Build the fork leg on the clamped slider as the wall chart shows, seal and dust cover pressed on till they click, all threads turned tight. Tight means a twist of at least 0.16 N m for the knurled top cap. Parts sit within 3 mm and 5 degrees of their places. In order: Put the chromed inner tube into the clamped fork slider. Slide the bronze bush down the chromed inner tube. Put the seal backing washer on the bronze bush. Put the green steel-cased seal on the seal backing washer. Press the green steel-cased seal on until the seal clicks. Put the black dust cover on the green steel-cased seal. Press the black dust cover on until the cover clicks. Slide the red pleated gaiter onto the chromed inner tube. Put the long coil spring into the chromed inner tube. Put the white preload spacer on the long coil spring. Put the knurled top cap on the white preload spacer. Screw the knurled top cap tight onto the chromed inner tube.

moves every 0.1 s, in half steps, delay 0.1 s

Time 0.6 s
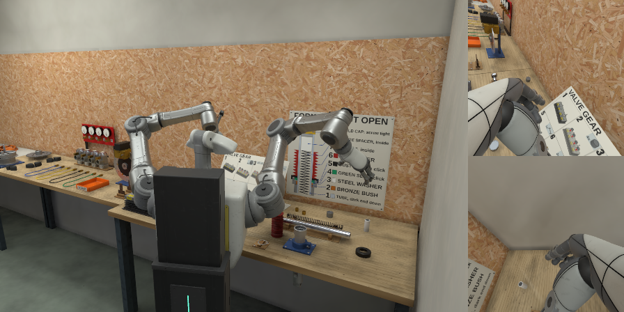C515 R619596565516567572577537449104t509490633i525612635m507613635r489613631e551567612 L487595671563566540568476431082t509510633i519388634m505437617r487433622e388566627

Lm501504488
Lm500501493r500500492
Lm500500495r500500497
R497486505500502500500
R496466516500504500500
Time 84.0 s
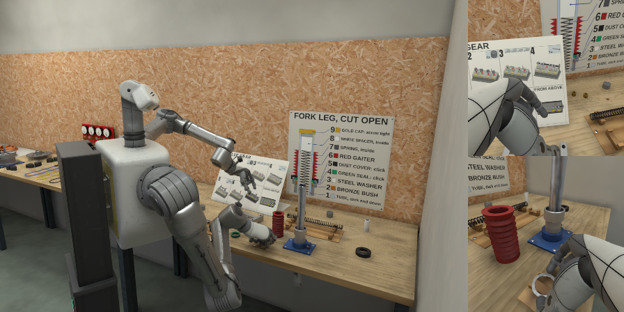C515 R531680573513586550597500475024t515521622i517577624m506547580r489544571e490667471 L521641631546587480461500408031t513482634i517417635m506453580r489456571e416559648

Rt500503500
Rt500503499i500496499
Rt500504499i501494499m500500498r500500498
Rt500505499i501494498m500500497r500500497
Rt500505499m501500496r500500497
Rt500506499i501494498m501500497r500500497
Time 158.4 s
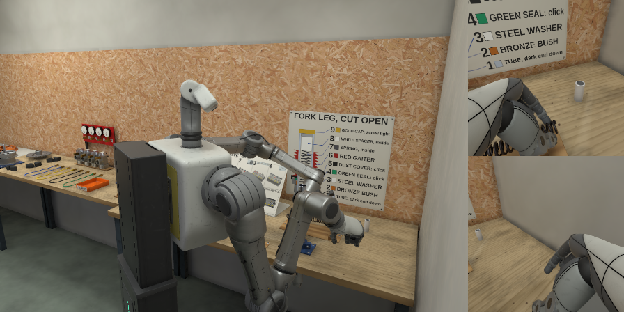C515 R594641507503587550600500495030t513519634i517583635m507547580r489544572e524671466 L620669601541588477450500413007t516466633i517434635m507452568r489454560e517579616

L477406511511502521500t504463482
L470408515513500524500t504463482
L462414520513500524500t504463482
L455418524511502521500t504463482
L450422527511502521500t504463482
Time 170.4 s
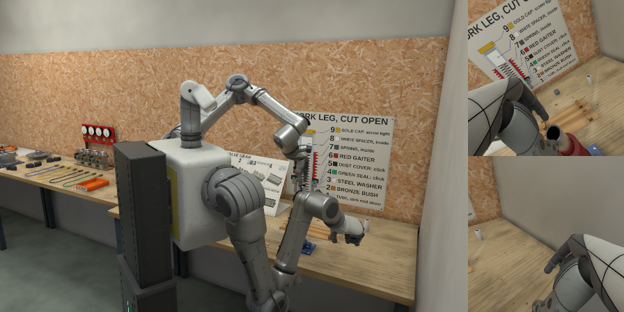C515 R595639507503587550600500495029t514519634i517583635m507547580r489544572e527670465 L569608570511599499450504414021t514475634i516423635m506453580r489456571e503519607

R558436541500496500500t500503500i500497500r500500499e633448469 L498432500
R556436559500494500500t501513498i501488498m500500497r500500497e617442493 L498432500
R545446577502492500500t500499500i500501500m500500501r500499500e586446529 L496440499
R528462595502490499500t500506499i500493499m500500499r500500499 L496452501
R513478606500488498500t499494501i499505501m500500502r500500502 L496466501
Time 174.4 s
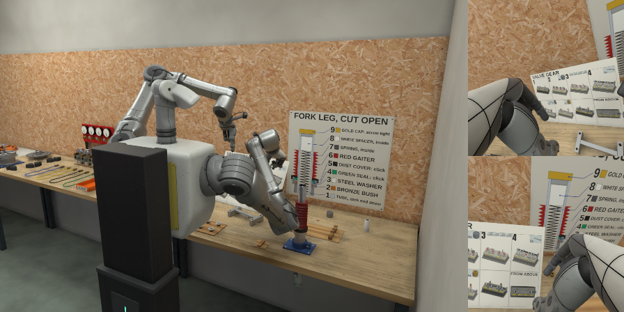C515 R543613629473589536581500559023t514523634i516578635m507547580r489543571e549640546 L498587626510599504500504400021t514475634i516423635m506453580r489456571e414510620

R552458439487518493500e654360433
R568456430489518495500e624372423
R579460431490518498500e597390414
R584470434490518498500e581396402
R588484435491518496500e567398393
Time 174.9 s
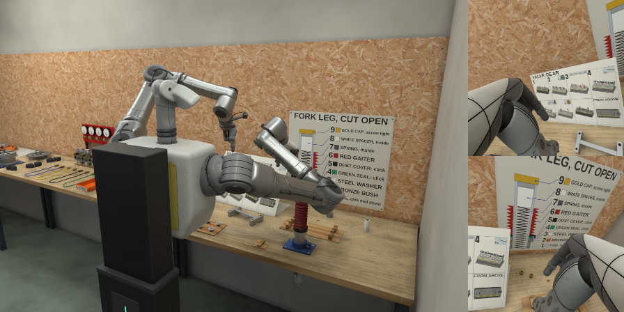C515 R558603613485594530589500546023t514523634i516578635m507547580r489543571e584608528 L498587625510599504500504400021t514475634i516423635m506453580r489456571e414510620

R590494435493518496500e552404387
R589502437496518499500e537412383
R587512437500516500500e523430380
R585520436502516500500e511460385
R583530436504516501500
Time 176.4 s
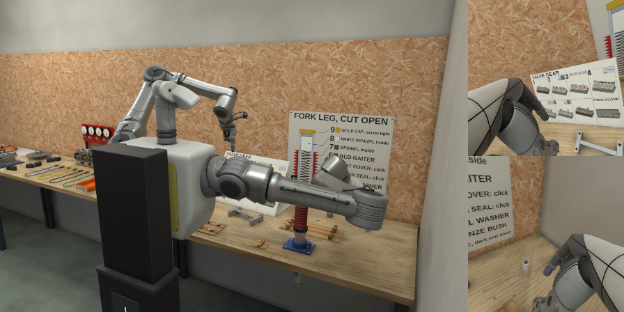C515 R624636581499590544600500501023t514523634i516578635m507547580r489543571e593596468 L498587626510599504500505400021t514475634i516423635m506453580r489456571e413511620

R583552532509512498500e496546550
R577552529507512498500
R567554522506514499500
R555548520505514497500
R540538514503510497500
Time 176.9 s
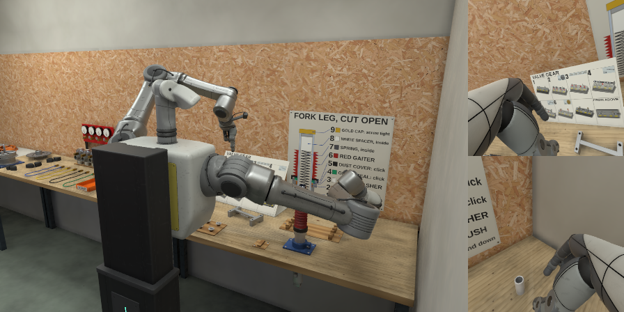C515 R646651588504587549599501490023t514523634i516578635m507547580r489543571e591608480 L499587626510599505500505400021t514475634i516423635m506453580r489456571e414510620

R526528510502508499500
R511514505
hold
hold
hold
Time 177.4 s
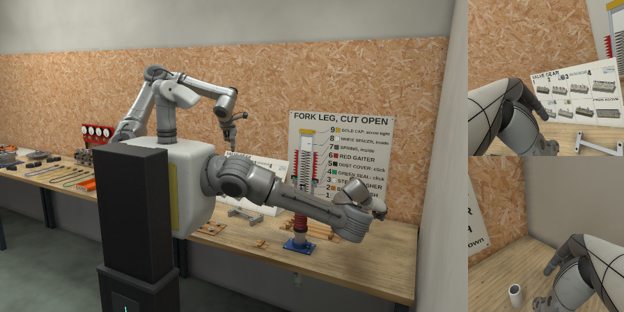C515 R653658590508586550599500484023t514523634i516578635m507547580r489543571e590613485 L498587626510599504500505400021t514475634i516423635m506453580r489456571e414510620

hold
R498496501
R498494501
hold
hold
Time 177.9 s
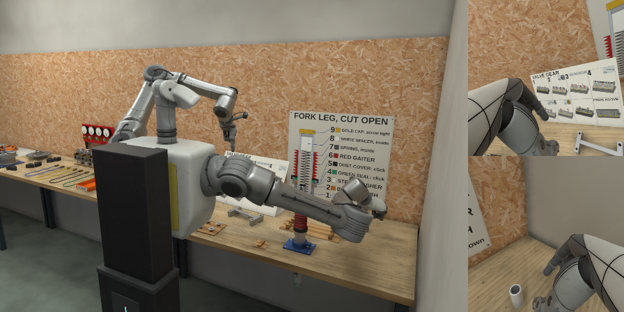C515 R653658590508586550599500484023t514523634i516578635m507547580r489543571e590614485 L498587626510599504500504400021t514475634i516423635m506453580r489456571e414510620

hold
R498506516
R500518533
R500526543
R501530546
R500532541
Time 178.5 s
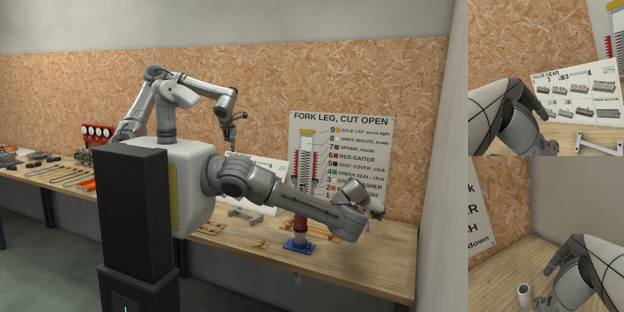C515 R654661596508586550599500484023t514523634i516578635m507547580r489543571e589617492 L498587626510599504500505400021t514475634i516423635m506453580r489456571e414510620

R500530533
R499528520
R497522512e492508525
R497512505
hold
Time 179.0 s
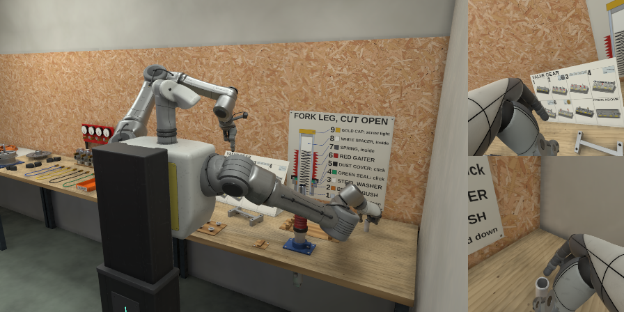C515 R654670604508586550599500484023t514523634i516578635m507547580r489543571e586621502 L498587626510599504500505400021t514475634i516423635m506453580r489456571e414510620

hold
hold
Rt501505500i500498500
Rt501506500i500496500
Rt501506500
Rt501505500i500496500
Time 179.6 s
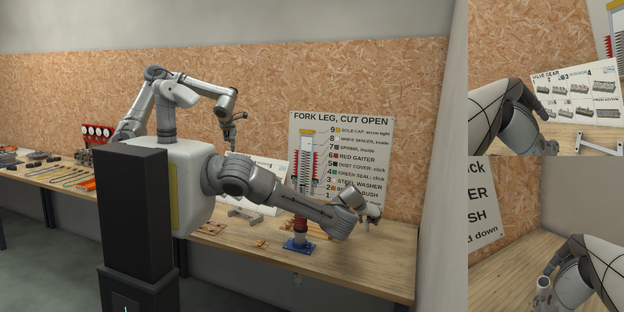C515 R654671604508586550599500484019t515527634i516577635m507547580r489543571e586621502 L498587626510599504500504400021t514475634i516423635m506453580r489456571e414510620

Rt501504500i500496500
Rt501504500i500496500
Rt501504500i500496500
Rt501504500i500496500
Rt500500499i500499500
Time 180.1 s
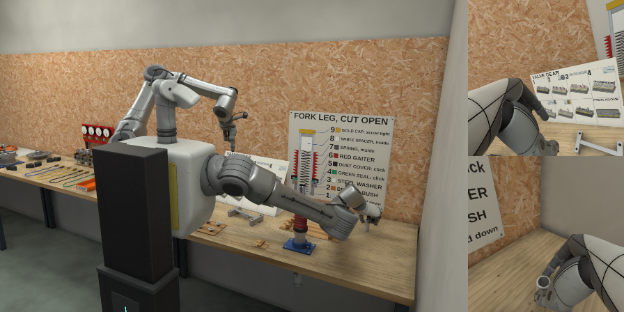C515 R654671604508586550599500484010t516533634i517571635m507547580r489543571e586621502 L498587626510599504500504400021t514475634i516423635m506453580r489456571e414510620

Rt501507498i501493498m500500499r500500499
Rt501514495i502486495m500500496r500500497
Rt502519494i503481494r500500497
Rt501519494i502483494m500500496r500500497
Rt500512497i501489497m500500497r500500497
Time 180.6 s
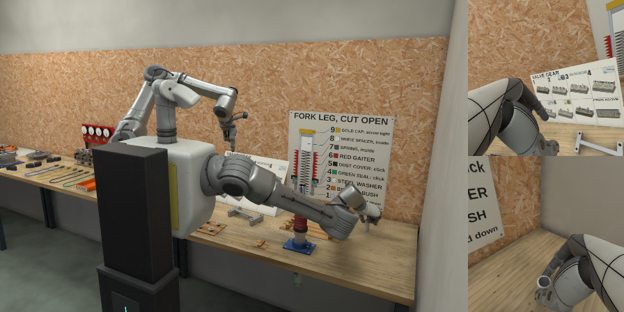C515 R654671604508586550599500484007t516535634i517569635m507547577r489543568e586621502 L498587626510599504500504400021t514475634i516423635m506453580r489456571e414510620

Rt500507498i500494498m500500497r500500497
Rt500507498i501494499m500500497r500500497
Rt500507498m500500497r500501497
Rt500507498m500500497r500501497
hold
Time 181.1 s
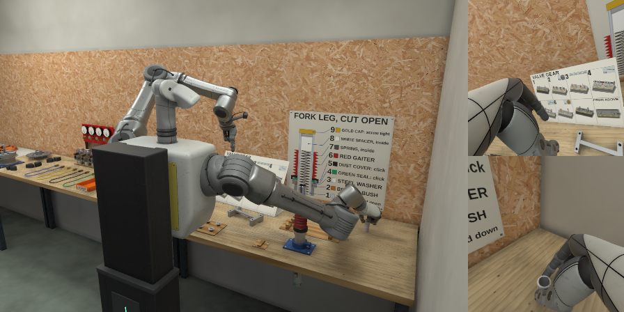C515 R654671604508586550599500484008t516535634i516570635m507547572r489544564e586621502 L498587626510599504500504400021t514475634i516423635m506453580r489456571e414510620

R498484500t500507498m500500497r500501498 L496486499
R499464498t500507498m500501497 L496466499
R499438498t500507498r500501499 L496444499
R499418498t500507498r500502499 L497426497
R496404499t500507498e519458498 L497420497
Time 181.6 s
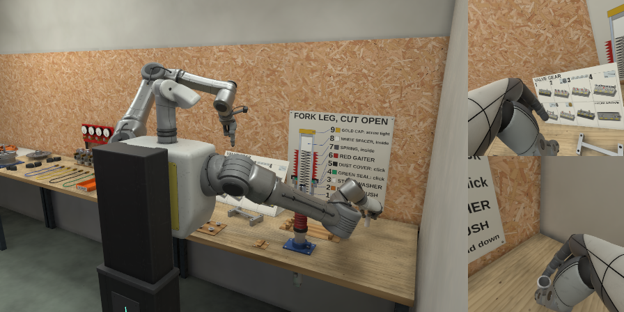C515 R655662604508586551599500484008t516535634i516570635m507548568r489545561e587618501 L498579626510599504500504400021t514475634i516423635m506453580r489456571e412508619

R496400499t500507498e521452499 L496428499
R498400500t500508498i501491497e518452502 L498440500
R498398500t500510498i502489497e515454506 L496454499
R498398500t500507498i501493498e513454507 L496470499
R496396499t500507498e512454509 L496486499
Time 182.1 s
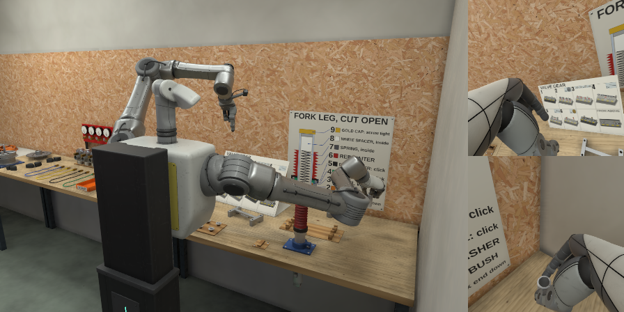C515 R655636604508586551599500484008t516535634i517569635m507548568r489547560e592606499 L498563625510599504500504400021t514475634i516423635m506453580r489456571e408503615

R496398499t500507498e511454513
R498402500t500507498
R498412500t500507498
R497424497t500507498
R497440497t500507498
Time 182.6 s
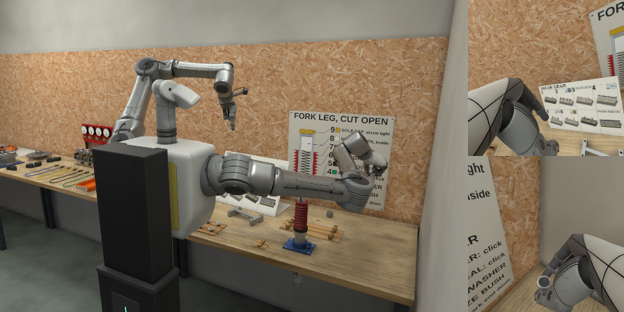C515 R655611604508586551599500484008t516534634i517569635m507548568r489547560e595595501 L498562626510599504500504400021t514475634i516423635m506453580r489456571e408503614

R496452499t500507498
R498468500t500507498
R498482500t500507498
Rt500507498
Rt500507498
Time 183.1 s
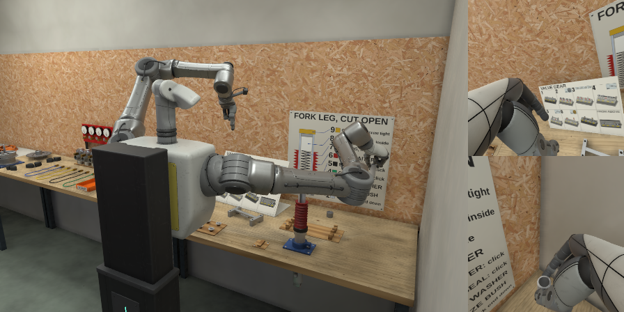C515 R655603604508586550599500484008t516534634i517569635m507548568r489547560e596590503 L499562625510599504500505400021t514475634i516423635m506453580r489456571e408503614

Rt500507498
Rt500507498
Rt500507498
R497498497t500507498 L494500501
Rt499507498
Rt499507498
R496498499t499507498
Rt499507498
Rt499507498
Rt499507498 B497505500
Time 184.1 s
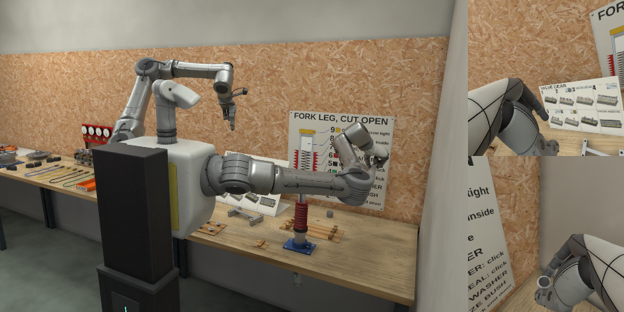C515 R655603604508586550599500484008t516534634i517569635m507548568r489547560e596590503 L498562626510599504500505400021t514475634i516423635m506453580r489456571e407503614

Rt499507498 B491514500
Rt499507498 B484525499
Rt499507498 B478534498
Rt499507498 B472542498
Rt499507498 B468548498
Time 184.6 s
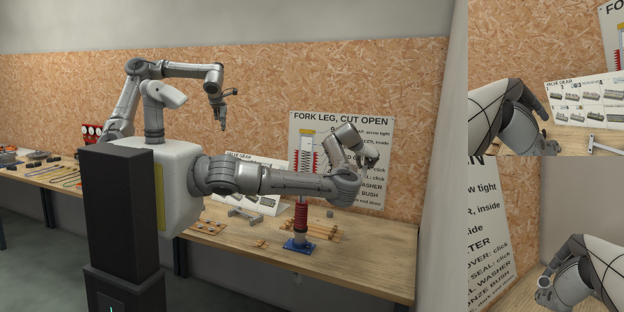C515 R641603602508586550599500483008t516534634i517569635m507548568r489547560e585590501 L485562624510599504500504400021t514475634i516423635m506453580r489456571e396503614

Rt499507498 B466552498
Rt499507498 B465555498
Rt499507498 B464555498
Rt499507498 B465553498
Rt499507498 B468550498
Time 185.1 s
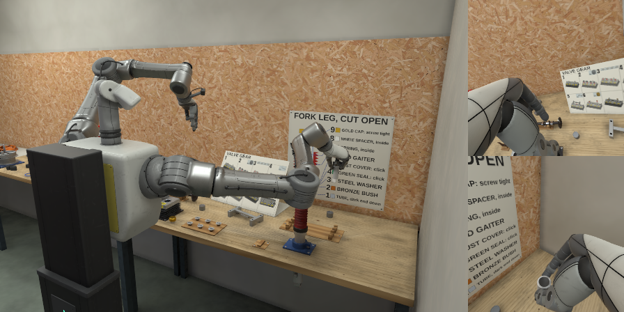C515 R608603598509586550598500483008t516534634i517569635m507548568r489547560e552590497 L452562621510599504499504400021t514475634i516423635m506453580r489456571e364503611

Rt499507498 B472544498
Rt499507498 B476536498
Rt499507498 B481528499
Rt499507498 B488519499
Rt499507498
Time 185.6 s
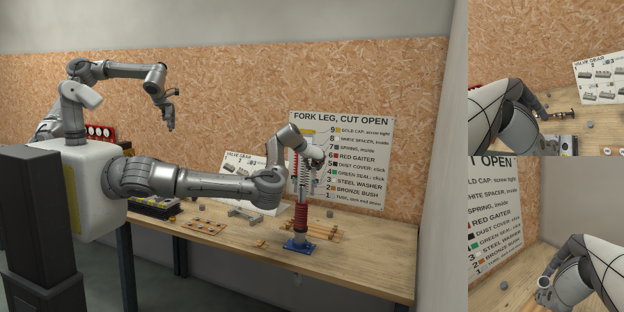C515 R584603595509586550598500482008t516534634i517569635m507548568r489547560e526590495 L428562619511599504498504400021t514475634i516423635m506453580r489456571e340503609

Rt499507498
Rt499507498i501493498
Rt499507498
Rt499507498
Rt499507498
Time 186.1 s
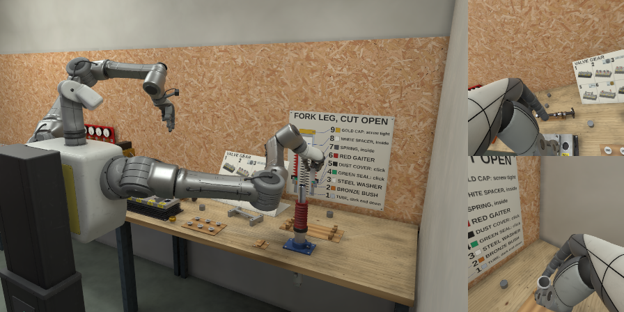C515 R585604594509586550598500482008t516534634i517569635m507548568r489547560e523590494 L429563619510599504498504400021t514475634i516423635m506453580r489456571e338503609

Rt499507498
Rt499507498
Rt499507498
Rt499507498
Rt499507498
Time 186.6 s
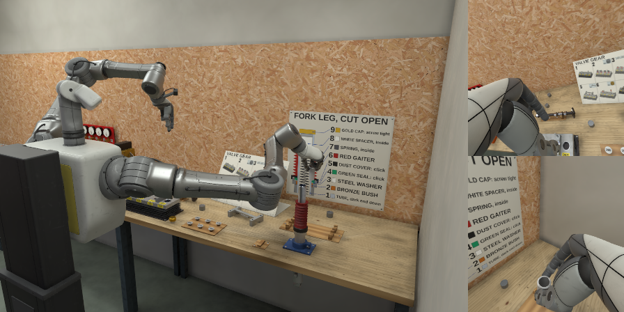C515 R584604594509586550598500482009t516534634i517569635m507548568r489547560e523590494 L428562619510599504498504400021t514475634i516423635m506453580r489456571e337503609

R492488492t499507498
R486474480500502500500t499508498
R480460464500504500500t499508498
R472448448500506500500t499509498i501492498
R465446434500508500500t499508498
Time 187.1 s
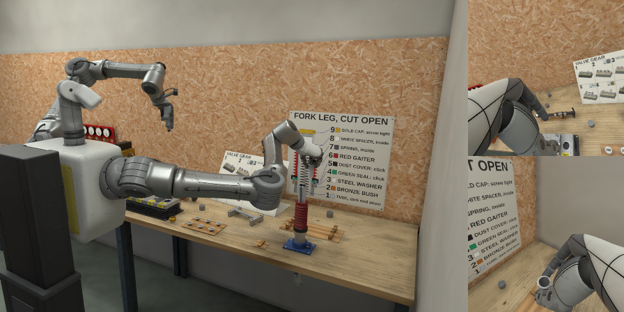C515 R581598589510586550598500480008t516534634i517569635m507548568r489547560e524588491 L428562619510599504498504400021t514475634i516423635m506453580r489456571e337503609

R459452424500510500500t499510497i501490497
R456468419500510500500t500512496i502488496e500474432
R456488417500510502500t500514496i503486496e496472423
R459504424498508501500t500516495i503485495e491482426
R464516436498508501500t500518494i502483494e490490440
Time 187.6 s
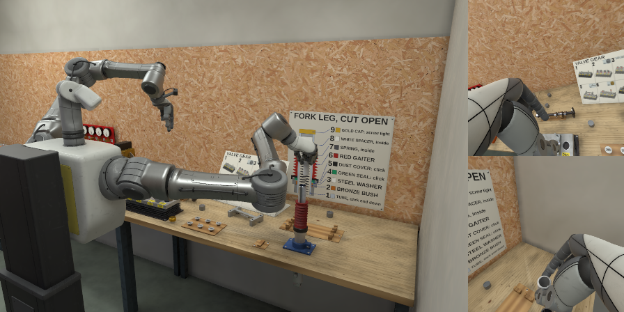C515 R571590569515585550596500471008t516535634i517568635m507548568r489547560e524582472 L428562619510599504498504400021t514475634i516423635m506453580r489456571e337503609

R473522450500506502500t500518494e491492453
R480522464500504502500t500518494e491492461
R485516476t500515495i503486496e495500478
R491506487t499509498i502492498e499500494
Rt499507499i501494499e501500502
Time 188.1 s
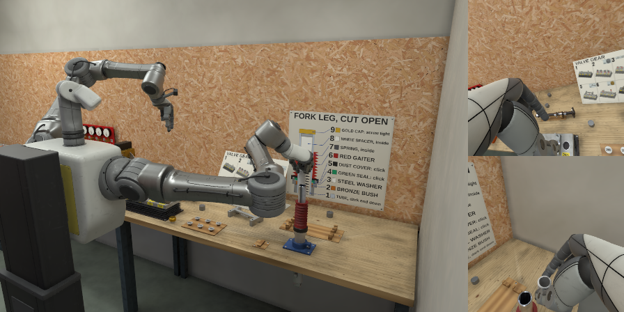C515 R566595559517586549594500467007t516535634i517569635m507548568r489547560e521579458 L428562619510599504498504400021t514475634i516423635m506453580r489456571e337503609

Rt499506498
Rt499507498
R499496504t499508498i501492498
R504496519t499508498
R508498533t499508498
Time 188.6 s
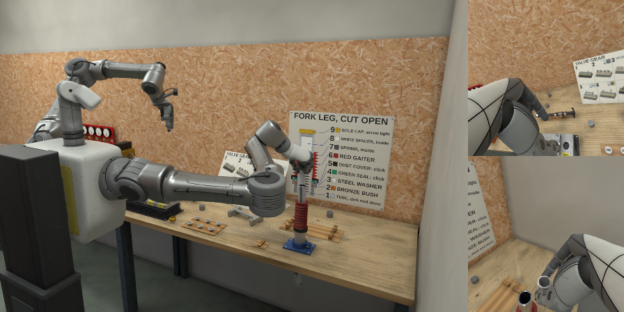C515 R566595560516586548594500467008t516535634i517569635m507548568r489547560e521579458 L428562619510599504498505400021t514475634i516423635m506453580r489456571e337503609

R509500539t499508498
R508504537t499508498
R504510526t499508498
R501514513t499508498
R498516501t499508498
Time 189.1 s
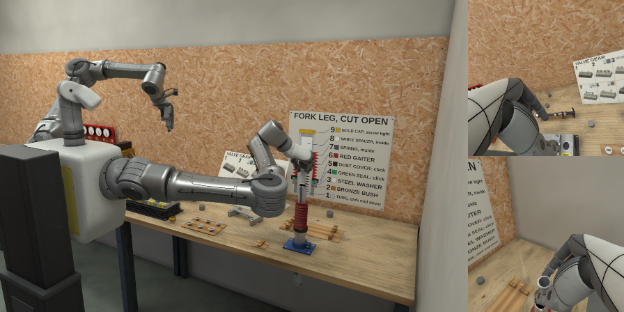C515 R569598569516586548595501467008t516535634i517569635m507548568r489547560e523584469 L428562619510599504498504400021t514475634i516423635m506453580r489456571e337503609

R499514498t499508498
R498514500t499508498
R496514499t499508498
R496514499t499508498
R496510499t499508498
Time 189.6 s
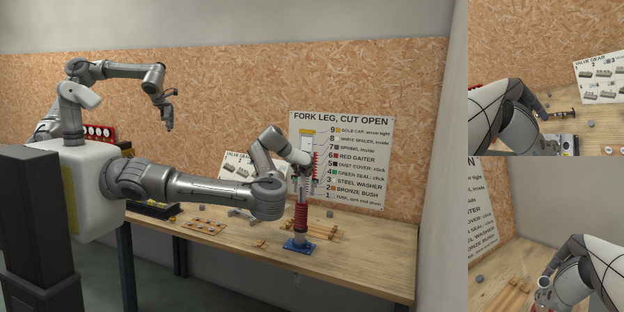C515 R569602569516586548594500467008t516535634i517569635m507548568r489547560e523587469 L428562619510599504498504400021t514475634i516423635m506453580r489456571e337503609

R496504499t499508498
Rt499508498
Rt499508498
Rt499508498
R498504500t499508498
R498516500t499508498
R497522497t499508498
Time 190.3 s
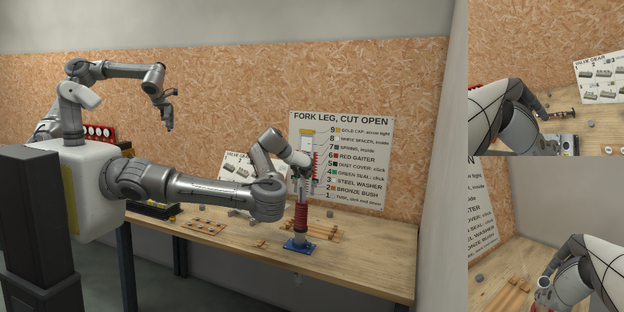C515 R569604569516586548594500467008t516535634i517569635m507548568r489547560e523588468 L428562619510599504498505400021t514475634i516423635m506453580r489456571e337503609

R497522497t499508498
R496514499t499508498
R496506499t499508498
Rt499508498
Rt499508498
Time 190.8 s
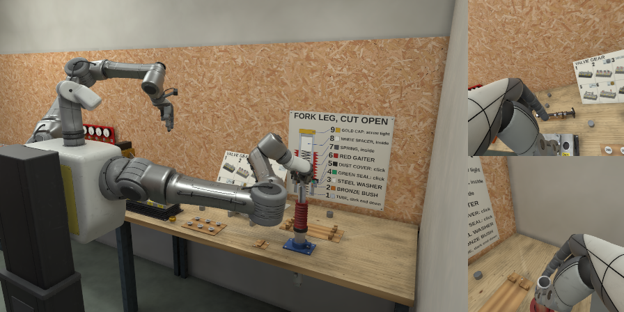C515 R569609569516586548594500467008t516535634i517569635m507548568r489547560e522590468 L428562619510599504498504400021t514475634i516423635m506453580r489456571e337503609

Rt499508498
Rt499505499i500495499
Rt500501500i500499500
Rt500499500i500501500
hold
Rt500499500i500501500
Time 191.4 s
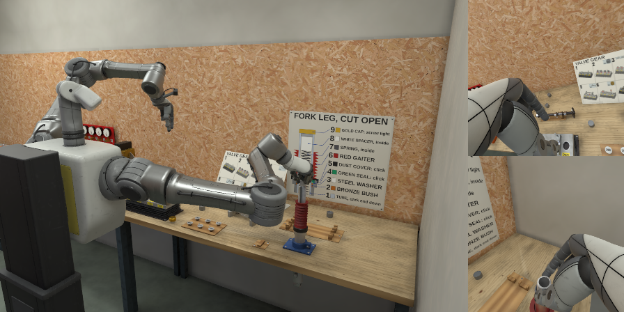C515 R569609569516586548594500467010t516533635i517570635m507548568r489547560e522590467 L428562619510599504498505400021t514475634i516423635m506453580r489456571e337503609

Rt500499500i500501500
Rt499496500i500504500
Rt499493500i500505500m500499505r500498505
Rm500498508r500497507
Ri500501500m500498508r500497507
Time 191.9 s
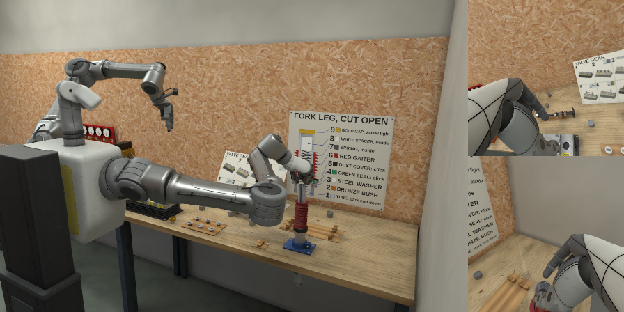C515 R569609569516586548594500467016t515529634i517574635m507548569r489546561e522590467 L428562619510599504498505400021t514475634i516423635m506453580r489456571e337503609

Rm499500507r500499505
Rr500500504
hold
Rm500501502
hold
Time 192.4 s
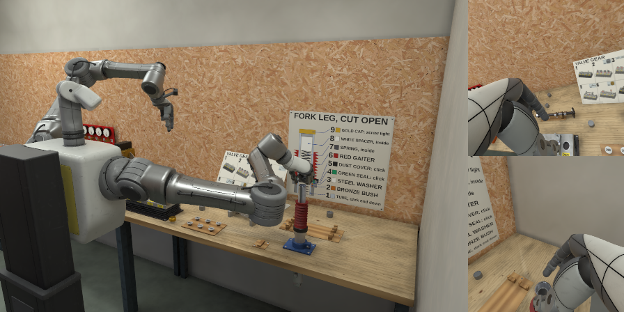C515 R569609569516586548594500467020t514526634i517576635m507547580r489544571e522590467 L428562619510599504498505400021t514475634i516423635m506453580r489456571e337503609

Rm500500501
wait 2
R494474501t499497500i499503500e503486511
R485454504t499494500i499506500e504480515
R455464518497488497500t499494500i500506500e504486517
R427494530493476494500i500504500
R415520535489470493500
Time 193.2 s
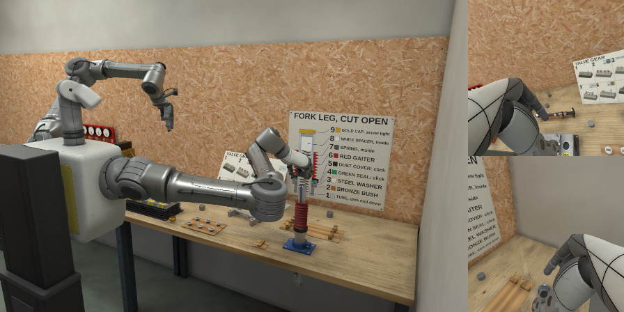C515 R565603570516586548595499470027t514521634i516581635m507547580r489544571e523587469 L428562619510599504498505400021t514475634i516423635m506453580r489456571e337503609

R413534536489468495500
R411542538489466495500
R408542539491464494500e499524522
R410540540491466494500e499522529
R412540542491466496500
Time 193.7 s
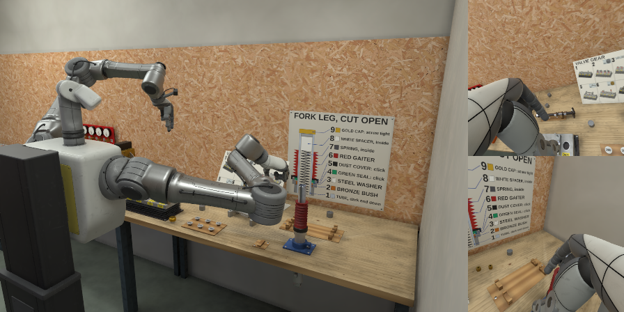C515 R542613580508590543600492500029t513519634i516583635m507547580r489544571e523593473 L428562619510599504498504400021t514475634i516423635m506453580r489456571e337503609

R413542545489466495500
R414542549489466495500
R416540550491466496500
R416542550491466496500e492530551
R414540547491466494500e489528553
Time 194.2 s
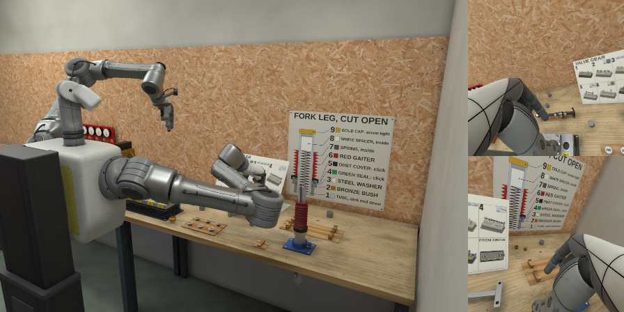C515 R519624593500594535594488531029t513519634i516583635m507547580r489544571e522601484 L428562619510599504498505400021t514475634i516423635m506453580r489456571e337503609

R413540545491466494500e487528552
R410542540491466496500e485528552
R409542537491466496500e483528553
R405540535489466495500e482526555
R406538531489466493500e480526555
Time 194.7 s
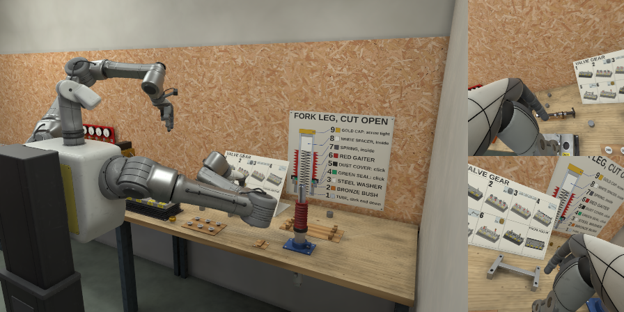C515 R496636604496597525579488559029t513519634i516583635m507547580r489544571e518608499 L428562619510599504498505400021t514475634i516423635m506453580r489456571e337503609

R407538529491468494500e477526554
R405540528491468496500e474524555
R404540530491468496500e471522559
R406542531491468496500e469522560
R406540533491468496500e465520561
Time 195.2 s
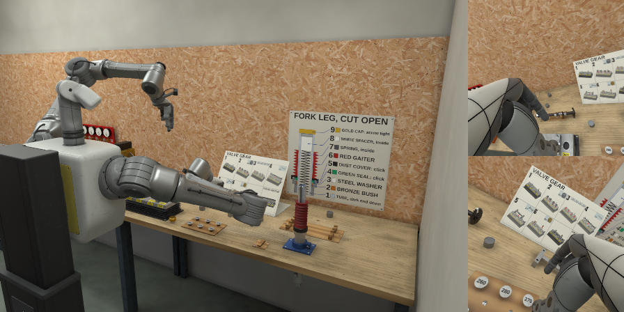C515 R472648613496599514557491581029t513519634i516583635m507547580r489544571e512615514 L428562619510599504498505400021t514475634i516423635m506453580r489456571e338503609

R408542531491468496500e463518561
R408540531491470496500e461514560
R412538530491470496500e459512560
R423532531493472496500e463508553
R436530526495478497500e467506543
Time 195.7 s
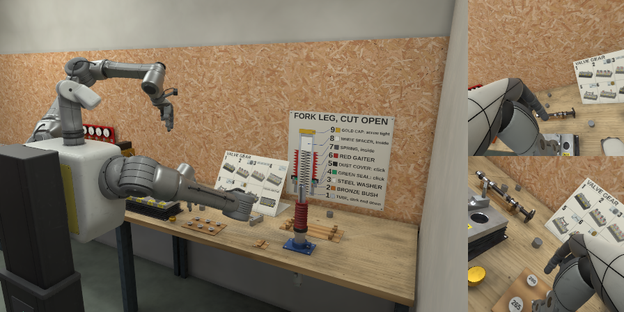C515 R448659621498600504531497595029t513519634i516583635m507547580r489544571e502619531 L428562619510599504498505400021t514475634i516423635m506453580r489456571e337503609

R450522519497482497500
R464514512497486497500
R480506505
hold
hold
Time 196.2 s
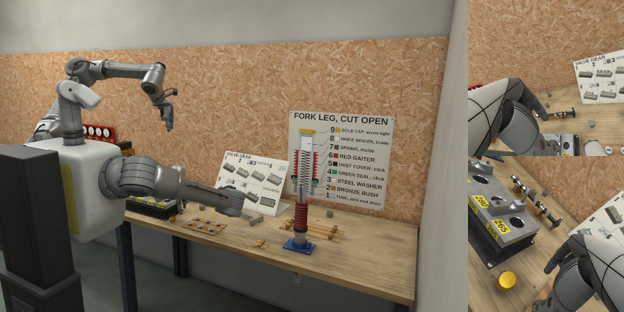C515 R436665626501600499517500599029t513519634i516583635m507547580r489544571e496620539 L428562619510599504498504400021t514475634i516423635m506453580r489456571e337503609

R499498498
hold
hold
R500500498
hold
hold
